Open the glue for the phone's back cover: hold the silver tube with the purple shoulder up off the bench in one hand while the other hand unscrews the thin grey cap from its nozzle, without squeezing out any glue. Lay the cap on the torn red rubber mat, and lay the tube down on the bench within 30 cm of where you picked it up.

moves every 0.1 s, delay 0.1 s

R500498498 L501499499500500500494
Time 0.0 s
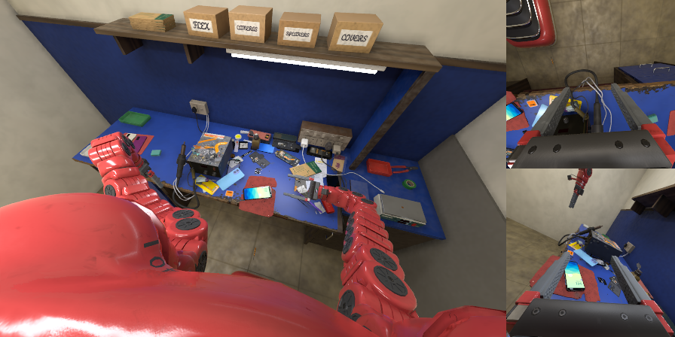C553 R538671354405507531526461588080e591637295 L383666352500600500404500528080e408604310

L506500502500491499500
L515503507499477497489e508501511
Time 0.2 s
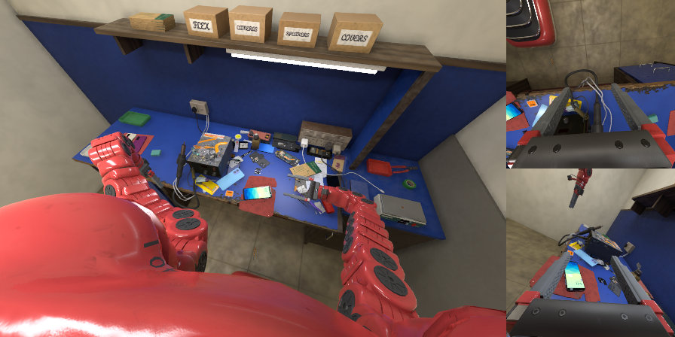C553 R538671354405507531526461588080e591637295 L383666352500600500404500528075e408604310

Re500500500 L523505512499463495500e511502515
L527506515498456494494e511503516
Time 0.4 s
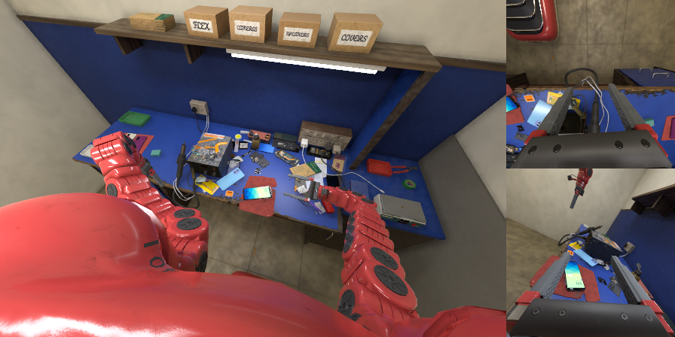C553 R538671355405507531526461588080e592636295 L386667353502600499401502515069e409604311

L528506516498454494500e510504514
Re499500500 L528505516498454495495e507506511
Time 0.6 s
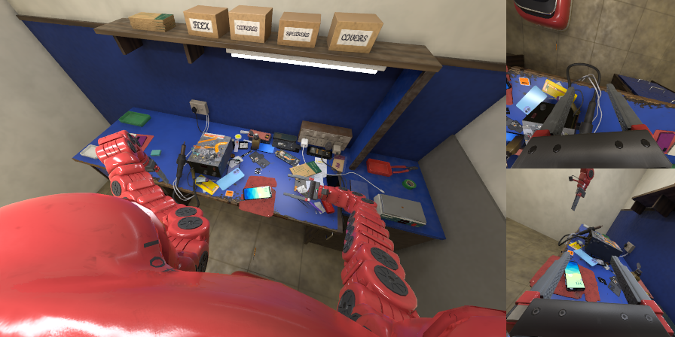C553 R538671354405507531526461588080e592636295 L390668356505600499401505490063e411604314

L528506516498453495500e505509507
Re499502499 L529506516499453494494e503511505
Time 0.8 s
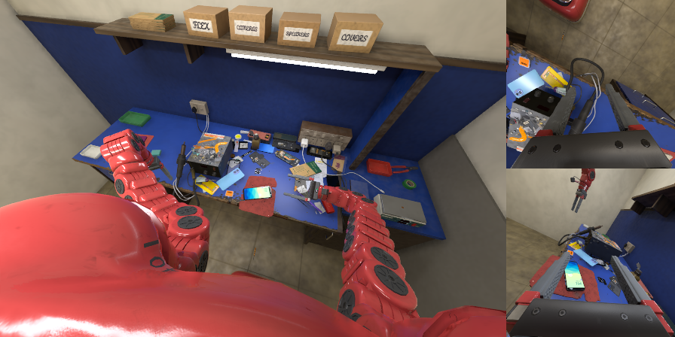C553 R538671354405507531526461588080e592636295 L396670359509600500409508459058e413606316

L528507516499453494500e504510504
Re499502498 L529507517499453493494e505510503
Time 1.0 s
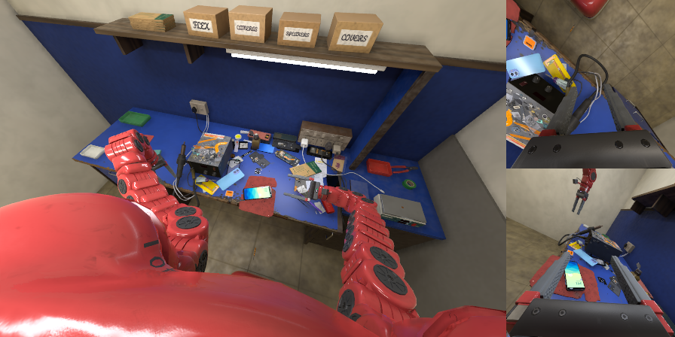C553 R538671355405507531526461588080e592636295 L399671361511599502419510442052e413607316

L529507517499453493500e507509502
L528506517498452493495e506511501
